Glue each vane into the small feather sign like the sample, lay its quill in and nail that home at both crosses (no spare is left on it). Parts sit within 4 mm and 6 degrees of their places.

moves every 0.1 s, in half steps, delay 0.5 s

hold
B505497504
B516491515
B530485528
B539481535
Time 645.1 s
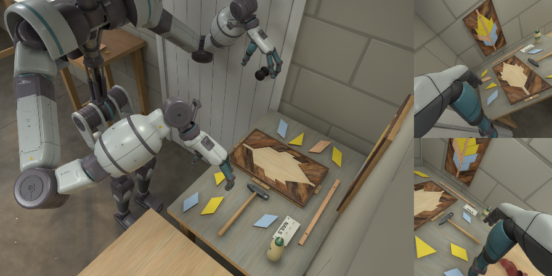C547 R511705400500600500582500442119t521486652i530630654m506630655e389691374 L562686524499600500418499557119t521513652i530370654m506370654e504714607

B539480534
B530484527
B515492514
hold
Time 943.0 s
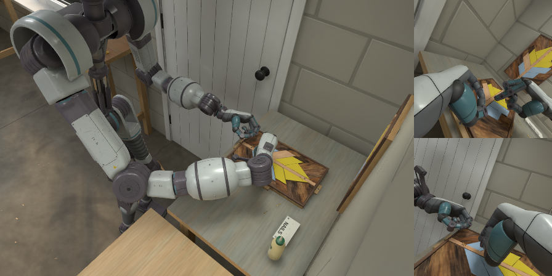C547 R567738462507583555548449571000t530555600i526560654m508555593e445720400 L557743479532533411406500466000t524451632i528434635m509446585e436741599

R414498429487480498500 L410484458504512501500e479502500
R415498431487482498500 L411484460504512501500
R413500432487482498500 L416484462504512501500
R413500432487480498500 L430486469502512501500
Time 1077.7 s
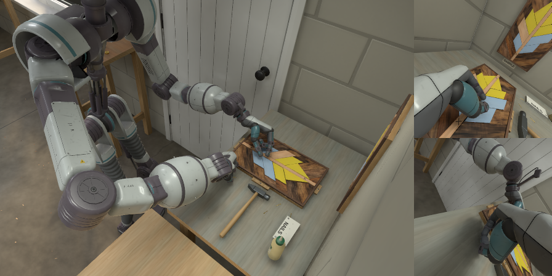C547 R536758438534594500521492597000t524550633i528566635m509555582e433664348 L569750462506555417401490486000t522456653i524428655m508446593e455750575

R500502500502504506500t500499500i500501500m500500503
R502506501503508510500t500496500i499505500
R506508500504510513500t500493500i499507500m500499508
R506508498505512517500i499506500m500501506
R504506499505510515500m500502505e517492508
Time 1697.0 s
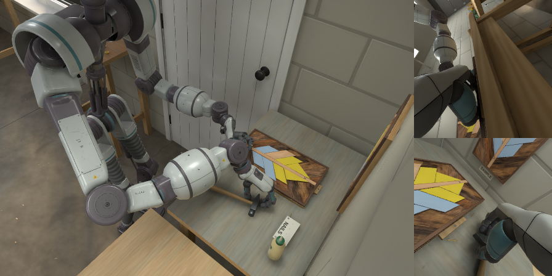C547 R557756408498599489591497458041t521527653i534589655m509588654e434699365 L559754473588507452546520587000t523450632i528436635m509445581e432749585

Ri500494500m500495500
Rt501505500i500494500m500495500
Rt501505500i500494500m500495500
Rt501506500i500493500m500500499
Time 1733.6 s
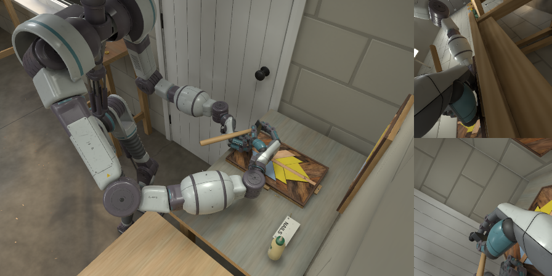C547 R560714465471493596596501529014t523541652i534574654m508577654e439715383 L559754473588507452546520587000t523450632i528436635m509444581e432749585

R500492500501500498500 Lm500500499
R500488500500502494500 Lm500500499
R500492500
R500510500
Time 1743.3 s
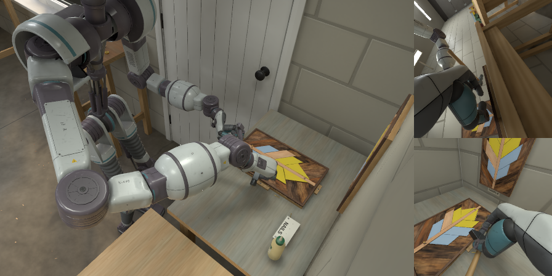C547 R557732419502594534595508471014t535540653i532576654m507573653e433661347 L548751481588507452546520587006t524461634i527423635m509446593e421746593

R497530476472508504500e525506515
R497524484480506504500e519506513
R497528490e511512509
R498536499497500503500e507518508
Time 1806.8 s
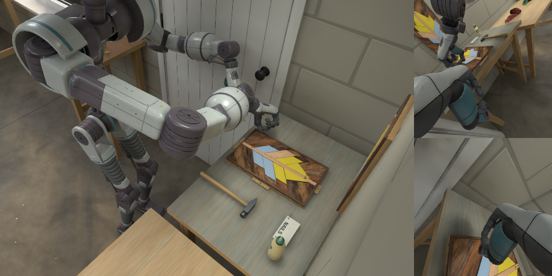C547 R578744493520595476595487529000t524549633i528566635m509555584e489662402 L539749545499600500465500594004t524459633i527425636m509445593e445718635

R475504478494550500500e512508540
R474500470494550500500e512498534
R473498466494550500500e512490528
R474494462494548502500e513486521
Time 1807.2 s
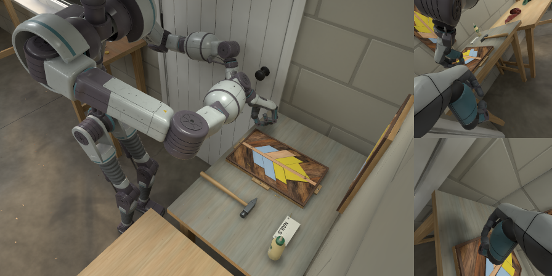C547 R575743495512594468599487499000t524549633i528566635m509555585e491672413 L539750545499600500465500594004t524459633i527425636m509445593e445718635

R476490461494544502500e511484516
R479484465496540501500e509482510
R480484468497534503500e506484507
R484486474497528503500e506488505
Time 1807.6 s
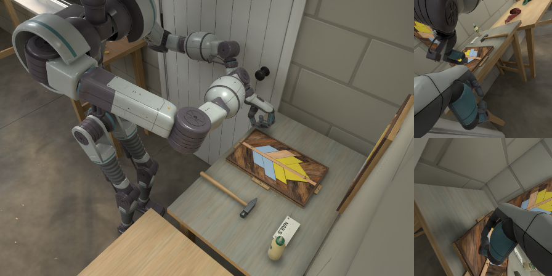C547 R569743490499593464592487463000t524549633i528566635m509555585e493672419 L539749545499600500465500594004t524459633i527425636m509445593e445718635

R488488481497520503500e505490503
R492492488499512502500e502494501
hold
Ri500499500
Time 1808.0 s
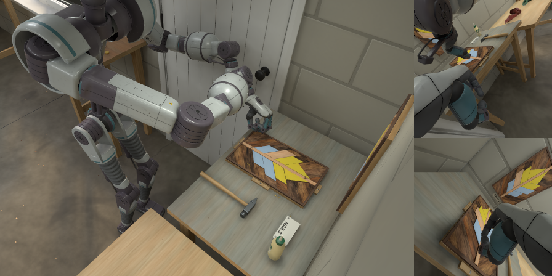C547 R564741483488593464577486437000t524549633i528566635m509555585e495669421 L539749545499600500465500594004t524459633i527425636m509445593e445718635

R500502500498500501500
hold
hold
hold
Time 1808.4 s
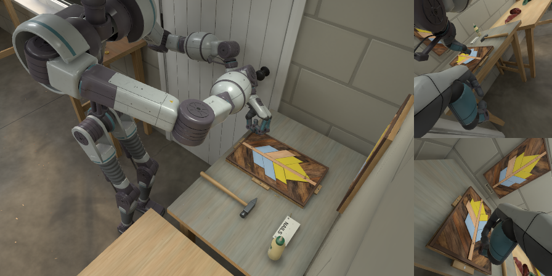C547 R561739480482592465568486428000t524549633i528566635m509555585e495668421 L539749545499600500465500594004t524459633i527425636m509445593e445718635

R499518498e492526500
R499536498e487548504
R498548501e485550506
R500544500e486544508
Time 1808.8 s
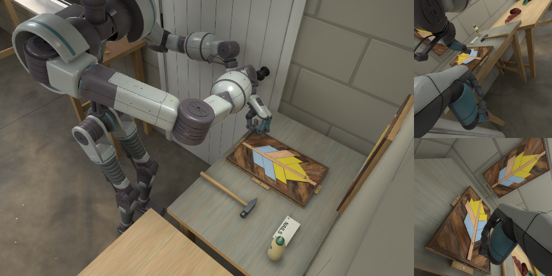C547 R561739479482592465568486428000t524549633i528566635m509555585e495668422 L539749545499600500465500594004t524459633i527425636m509445593e445718635

R500540500e483546507
R498538501e485540506
R500522500
R502506499
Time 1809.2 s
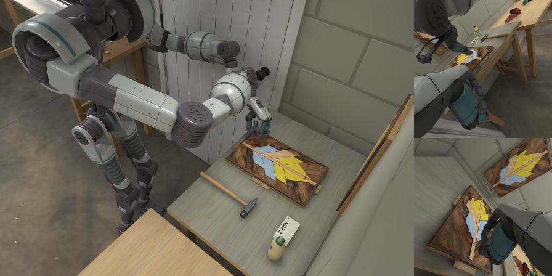C547 R561744479481592465568486428000t524549633i528566635m509555585e493675422 L538750545499600500465500594004t524459633i527425636m509445593e445718635

hold
hold
R500506500
R500510500
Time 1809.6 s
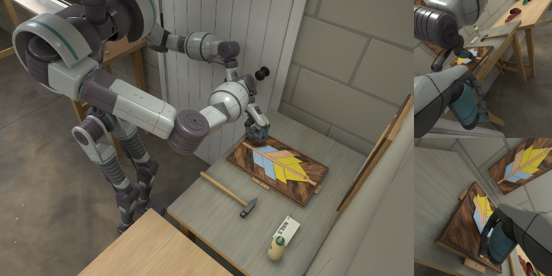C547 R561752479481592464568486428000t524549633i528566635m509555585e490683424 L539750545499600500465500594004t524459633i527425636m509445593e445718635

R500514500
R500512500
R498508501
R500506500
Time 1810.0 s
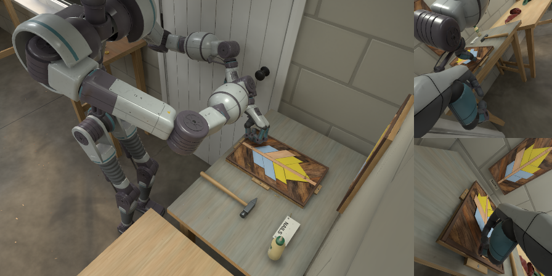C547 R561752479481592464568486428000t524549633i528566635m509555585e490683424 L539749545499600500465500594004t524459633i527425636m509445593e445718635

R500504500
R500504500
R500504500
hold
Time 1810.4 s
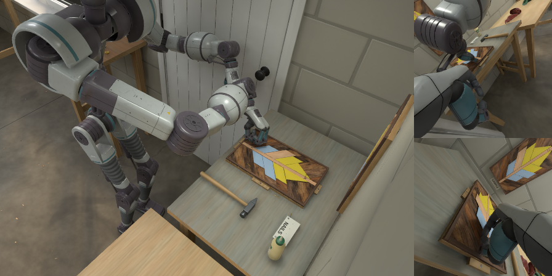C547 R561755479481592464568486428000t524549633i528566635m509555585e490684425 L539749545499600500465500594004t524459633i527425636m509445593e445718635

hold
Rm500500501
Rt501498500i500503500m500500503
Rt500495500i499507500m500498505
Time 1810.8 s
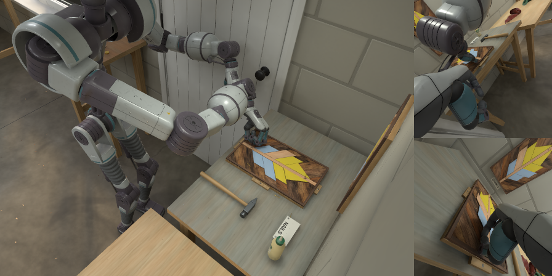C547 R561756479481592464568486428000t524549633i528566635m509555585e490685425 L539749545499600500465500594004t524459633i527425636m509445593e445718635

Rt500494500i499508500m500499505
Rt500494501i499507501m500500504
hold
Rt501496501i500501500m500501502
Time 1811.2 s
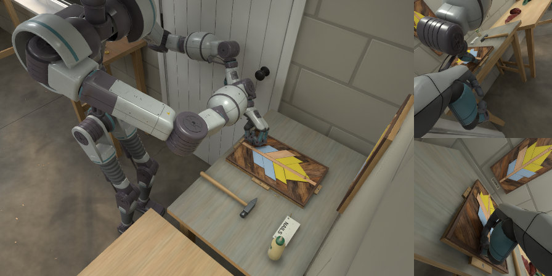C547 R561756479482592465568486428000t524549633i528566635m509555586e490685425 L539749545499600500465500594004t524459633i527425636m509445593e445718635

hold
hold
R500502500
Rt501498502
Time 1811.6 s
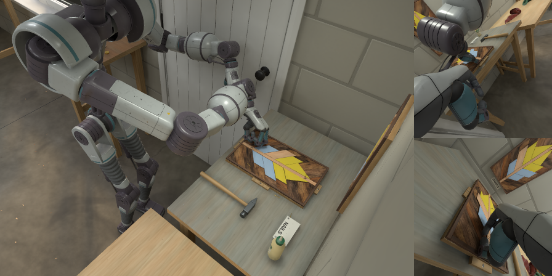C547 R561756479482592465568486428000t524544632i527574635m509554592e490685425 L539749545499600500465500594004t524459633i527425636m509445593e445718635

hold
hold
R500502500t500498502
R500498500
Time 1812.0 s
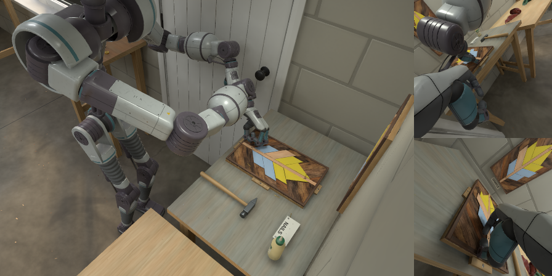C547 R561756479481592465568486428002t524542632i527575635m509555593e490685425 L539749545499600500465500594004t524459633i527425636m509445593e445718635

R500496500
R500492500
R500486500
R499482498t500501499
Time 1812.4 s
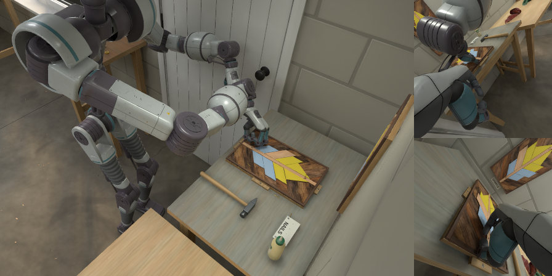C547 R561756479481592465568486428002t524542633i527575635m509555593e490685425 L539749545499600500465500594004t524459633i527425636m509445593e445718635

R494476493t500502499
R490472488e502482479
R486472481e502474470
R481476478e501470468
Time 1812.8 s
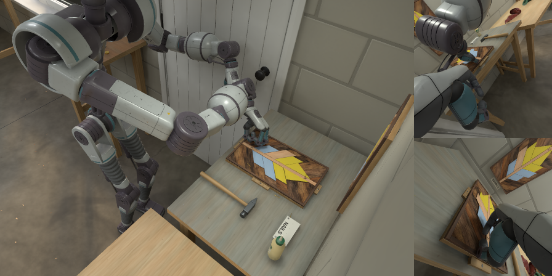C547 R561755479481592465568486428004t524540635i527575635m509555593e490684424 L539749545499600500465500594004t524459633i527425636m509445593e445718635

R487486485e500480479
R496496493e500492494
hold
hold
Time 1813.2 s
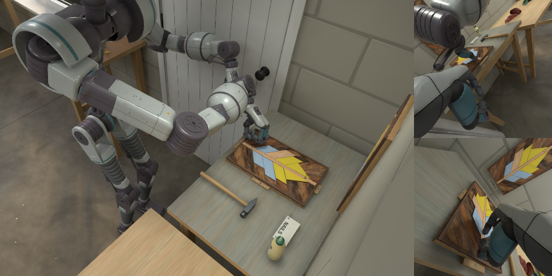C547 R560749478482592464568486428002t524542634i527575635m509555593e490680420 L539749545499600500465500594004t524459633i527425636m509445593e445718635

hold
hold
R493494477505496496500
R484488453512492492500
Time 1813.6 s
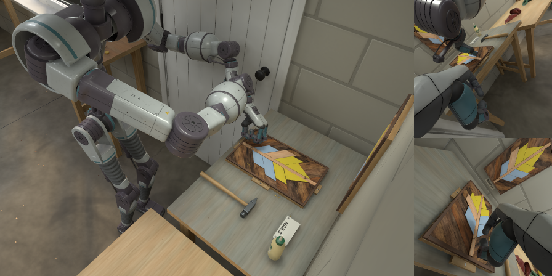C547 R557747475482592465568486428002t524542634i527575635m509555593e490678417 L539749545499600500465500594004t524459633i527425636m509445593e445718635

R476482426518488490500e453486385
R471482410521484487500e438480368
R470484405523484487500e419482361
R470488405523484487500e406486367
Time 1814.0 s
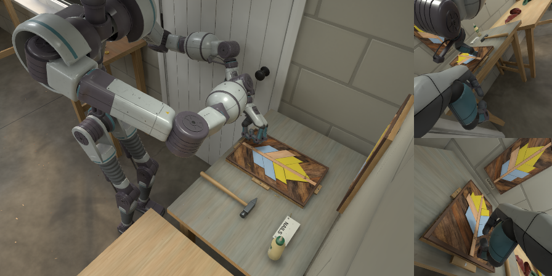C547 R557747475482592465569486429002t524542634i527575635m509555593e490678415 L539749545499600500465500594004t524459633i527425636m509445593e445718635

R471496409523484487500e399488378
R472504414521484487500e397490391
R479504431516486491500
R485504450513490494500
